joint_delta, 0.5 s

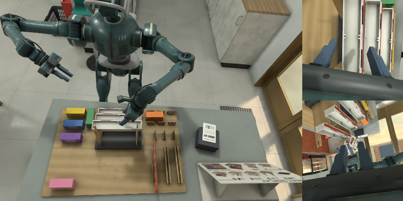R joints 134 72 -114 118 -40 57 140, 395 -167 324, 17 77 -62, -98 22 0, 22. L joints 109 37 -99 78 -57 73 -59, 554 122 256, 8 -48 -87, -99 9 -14, 62. Torso joints 428. Base. Camera 982 207 1086, -54 4 -84, -6 99 9

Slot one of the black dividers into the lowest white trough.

L545553512538395591206458 B500500500
